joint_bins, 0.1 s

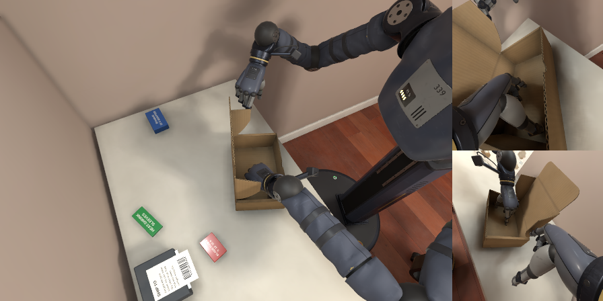R joints 28 31 -12 113 66 -91 -19, 489 -166 143, 0 12 -99, 55 83 10, 72, tips 15 -12 123, 15 106 124, 6 44 74, -10 41 66, -21 39 59. L joints 66 41 -90 104 70 -41 -4, 484 60 14, 2 0 -100, -38 92 -1, 66, tips 17 10 122, 15 -99 125, 6 -43 74, -10 -40 66, -21 -39 60. Torso joints 732. Base. Camera 623 381 776, -4 -52 -85, -100 9 0

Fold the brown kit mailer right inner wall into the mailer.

127 122 123 135 113 128 142 192 128 128 128 128 128 128 128 128 128 128 128 128 128 128 128 129 128 126 127 129 129 127 136 128 128 128 128 128 128 128 128 128 128 128 128 128 128 128 128 128 128 128
